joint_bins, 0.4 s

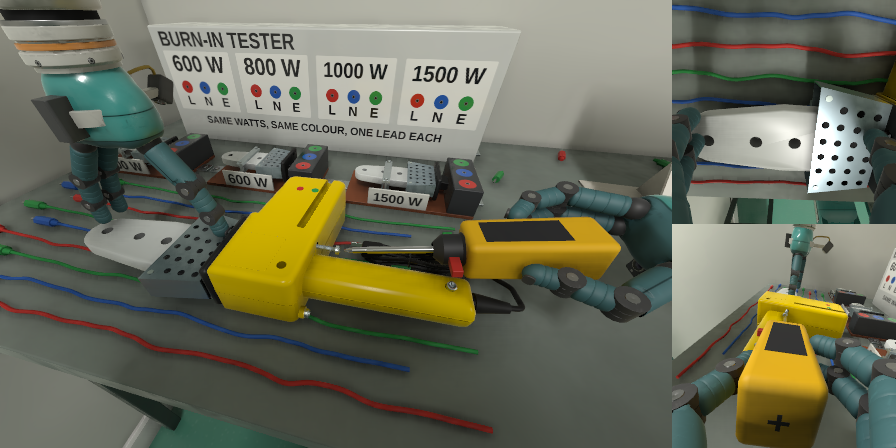R joints 76 61 -112 88 23 60 115, 392 -110 83, -12 98 -14, 97 14 18, 36, tips 0 -28 145, 12 27 145, -12 23 146. L joints 80 77 -88 121 -96 68 -28, 371 269 64, -1 0 -100, 1 -100 0, 126, tips 0 74 145, 12 -74 147, -12 -74 146. Torso joints 482. Base. Head 14 40. Camera 191 20 247, 75 18 -64, 23 -97 0

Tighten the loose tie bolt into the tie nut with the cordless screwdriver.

128 128 128 128 128 128 128 43 128 128 128 128 128 128 128 128 128 128 128 128 128 128 128 128 255 128 129 128 128 128 128 128 128 128 128 128 128 128 128 128
